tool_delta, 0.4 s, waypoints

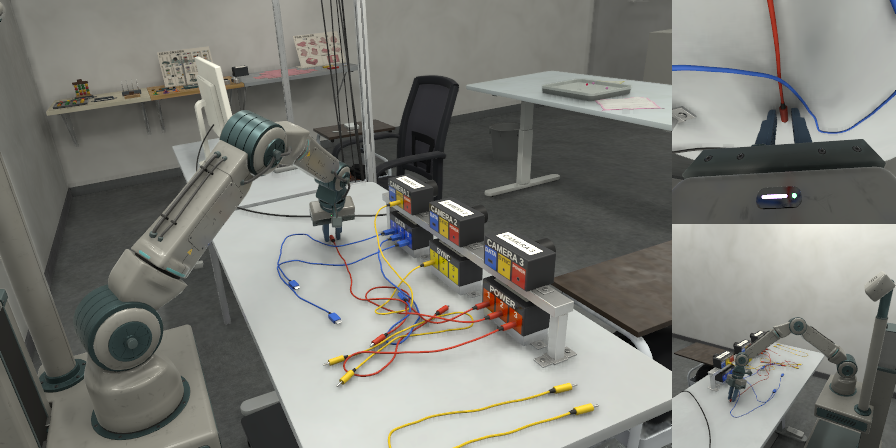R -64 593 1289, -9 91 40, -98 0 -21, 21. Base. Camera 609, -4 40 92, 100 9 0

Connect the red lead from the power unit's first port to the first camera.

R498500495500500501479 B500500500
